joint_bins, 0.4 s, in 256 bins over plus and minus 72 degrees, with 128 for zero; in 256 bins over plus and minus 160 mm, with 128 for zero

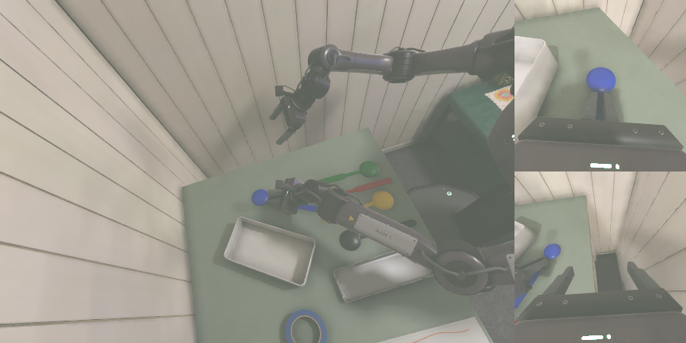R joints 45 39 -17 85 -72 -46 -98, 683 -309 131, 67 6 -74, 9 -100 0, 100. L joints 63 -1 -67 47 -28 -36 -108, 738 -99 16, 68 -28 -68, -38 -92 0, 11. Torso joints 605. Camera 647 253 879, 14 -48 -87, -97 9 -20

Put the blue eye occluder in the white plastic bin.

128 128 128 128 128 128 128 233 131 130 136 136 119 120 130 0 128
